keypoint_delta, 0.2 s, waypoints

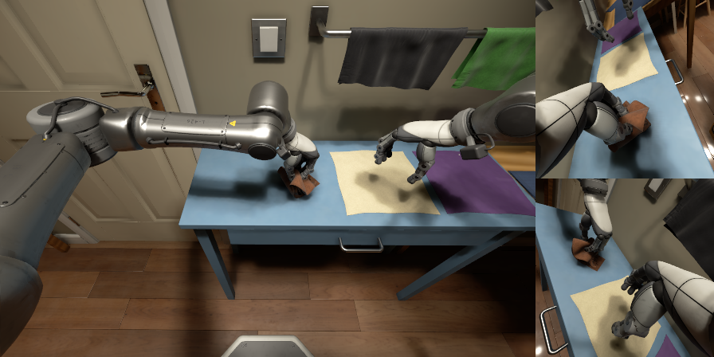R 302 378 371, 0 100 1, -54 0 84, 64, tips 12 11 134, 25 91 135, 6 92 136, -11 91 131. L 71 450 408, -16 99 -3, -91 -16 -37, 3, tips 18 -45 133, 24 -64 135, 7 -65 135, -11 -59 132. Base. Head 0 48. Camera 1330, 0 75 67, 100 0 0

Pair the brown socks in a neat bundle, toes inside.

R500500500502500496497500504t500500500i500501500m500500500r500500500 L517501505486495500477496496t504469484i498520492m500511495r500501500 B500500500
